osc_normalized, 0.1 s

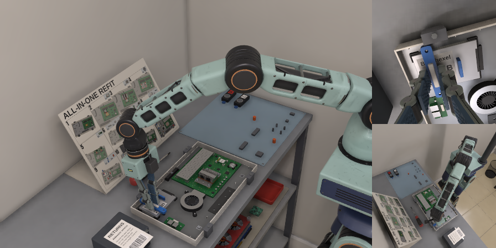R 540 327 43, -17 0 -99, 1 -100 0, 15. Base. Camera -136 1072 1077, 47 -65 -60, -83 -56 -3

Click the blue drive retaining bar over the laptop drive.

[0.000, 0.000, -0.019, 0.000, 0.000, 0.000, 0.90, 0.000, 0.000, 0.000]
